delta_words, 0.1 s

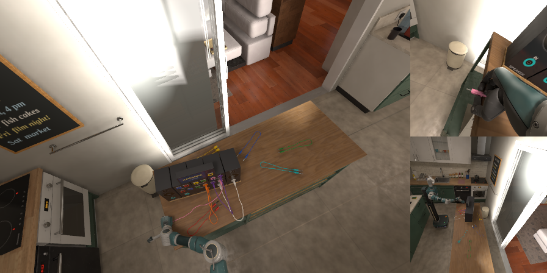R -471 1373 158, -17 98 -5, -30 0 95, 6, tips 18 32 106, 18 62 108, 6 43 74, -10 40 66, -21 39 59. Base. Camera 2213, -12 84 53, 99 14 0

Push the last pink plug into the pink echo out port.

R right 0 close 3t500501500i501495500m500500500r500500500l500500499 B500500500
